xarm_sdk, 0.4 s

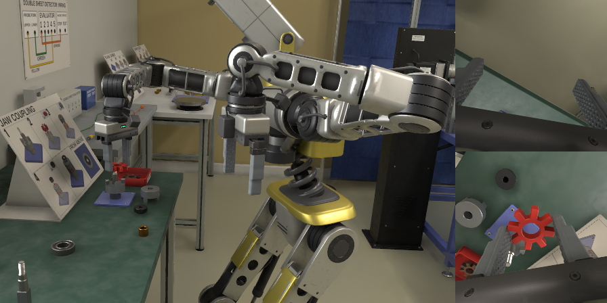R 447 -128 930, 0 1 -100, 82 58 0, 52. L 294 348 1043, 0 0 -100, 0 100 0, 110. Base. Camera 622 1091 1322, -36 -89 -28, -93 36 5
right.set_servo_cartesian([446.5, -127.6, 930.1, 179.9, -0.4, 125.3])
right.set_gripper_position(399)
left.set_servo_cartesian([294.2, 348.0, 1043.4, -179.9, 0.0, 180.0])
left.set_gripper_position(850)
base.move(0.0, 0.0, 0.0)

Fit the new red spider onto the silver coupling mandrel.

right.set_servo_cartesian([442.2, -206.6, 925.0, 180.1, -0.2, 134.1])
right.set_gripper_position(321)
left.set_servo_cartesian([294.1, 348.1, 1043.4, -180.0, 0.0, 180.0])
base.move(-0.1, 0.0, 0.0)
